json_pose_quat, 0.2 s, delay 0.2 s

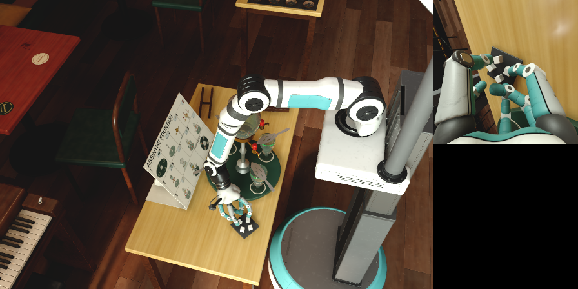R 432 212 49, -43 31 -85, 20 -88 -43, 42, tips 0 -49 147, 20 -6 146, -10 -15 113, -12 16 147, -47 -15 147. Base. Camera 204 1054 1609, 21 -59 -78, -96 -27 -5
{"arm": {"position": [0.432, 0.212, 0.049], "rotation": [0.194, -0.950, -0.144, 0.196], "gripper": 0.042, "thumb": [0.000, -0.049, 0.147], "index": [0.020, -0.006, 0.146], "middle": [-0.010, -0.015, 0.113], "ring": [-0.012, 0.016, 0.147], "little": [-0.047, -0.015, 0.147]}, "base": [0.000, 0.000, 0.000]}

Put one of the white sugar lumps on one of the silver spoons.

{"arm": {"position": [0.421, 0.222, 0.029], "rotation": [0.195, -0.950, -0.143, 0.196], "index": [0.020, -0.006, 0.147], "middle": [-0.011, -0.015, 0.113], "little": [-0.046, -0.015, 0.147]}}
